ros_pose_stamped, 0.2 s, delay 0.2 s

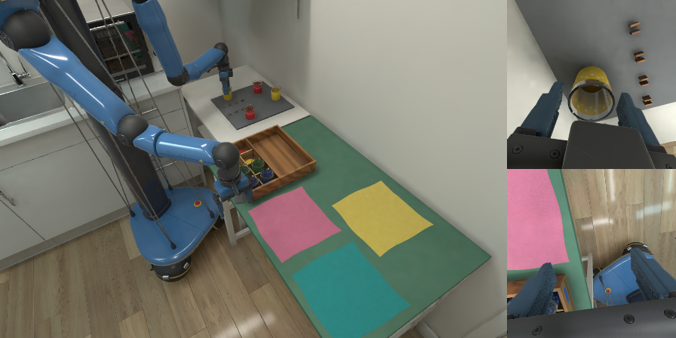R 636 -151 162, 0 0 -100, -50 -87 0, 94. L 105 587 71, 1 0 -100, 48 -88 0, 71. Base. Camera 1019 -601 920, -39 58 -71, 87 49 -7
right_pose: {position: {x: 0.6357, y: -0.1510, z: 0.1617}, orientation: {x: 0.966, y: -0.258, z: -0.001, w: 0.001}}
right_gripper: {position: 0.0940}
left_pose: {position: {x: 0.1050, y: 0.5866, z: 0.0706}, orientation: {x: 0.969, y: 0.249, z: 0.003, w: 0.000}}
left_gripper: {position: 0.0709}
base: {forward: 0.0000, left: 0.0000, turn_left: 0.000}

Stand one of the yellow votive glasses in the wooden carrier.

right_pose: {position: {x: 0.6359, y: -0.1510, z: 0.1618}, orientation: {x: 0.966, y: -0.258, z: -0.001, w: 0.001}}
left_pose: {position: {x: 0.1052, y: 0.5867, z: 0.0712}, orientation: {x: 0.969, y: 0.249, z: 0.004, w: 0.000}}
left_gripper: {position: 0.0609}
base: {forward: 0.0000, left: 0.0001, turn_left: 0.000}
